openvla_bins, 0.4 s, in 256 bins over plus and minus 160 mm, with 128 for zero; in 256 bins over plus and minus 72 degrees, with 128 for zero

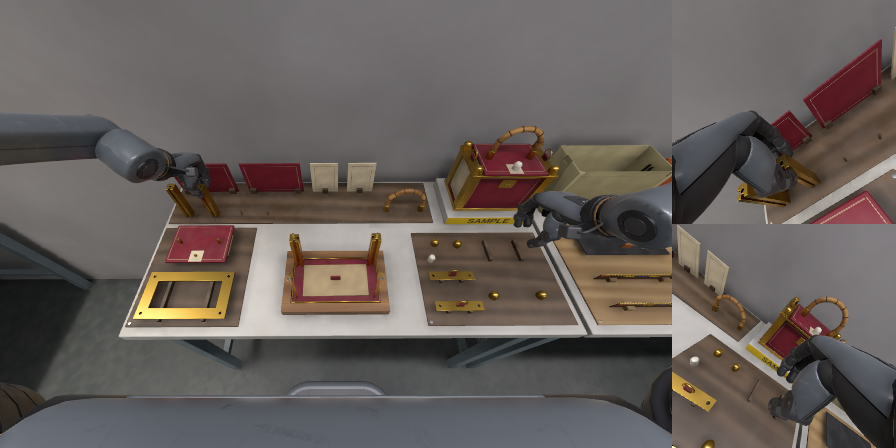R 400 16 571, 0 57 82, -1 -82 57, 32, tips 17 22 123, 26 71 125, 6 71 124, -13 40 66. L -346 -94 709, 1 57 82, 1 82 -57, 18, tips 17 -27 124, 25 -61 125, 6 -63 125, -13 -40 66. Base. Head 0 55. Camera 1406, 0 -57 -82

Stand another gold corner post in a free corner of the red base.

128 128 128 128 128 128 87 128 128 128 128 128 128 128 128 128 128 128 128 128 128 128 128 128 128 3 129 120 126 128 132 126 128 130 127 128 128 127 128 128 128 128 128
